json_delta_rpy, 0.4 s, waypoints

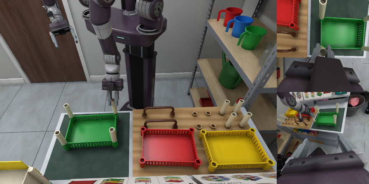R 281 -205 325, 41 70 -59, 82 -56 -10, 94. L 397 174 155, 42 20 -89, 43 -90 0, 23. Base. Camera 813 590 803, -59 -38 -71, -52 86 -3

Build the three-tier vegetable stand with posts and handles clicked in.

{"right": {"position": {"x": 0.0, "y": -0.3, "z": -0.1}, "rotation": {"roll": 0.0, "pitch": -0.1, "yaw": 0.0}}, "left": {"position": {"x": 0.1, "y": 0.1, "z": -19.3}, "rotation": {"roll": -0.1, "pitch": -0.1, "yaw": 0.2}, "grip": 0.01}, "base": {"forward": 0.0, "left": -0.1, "turn_left": 0.0}}
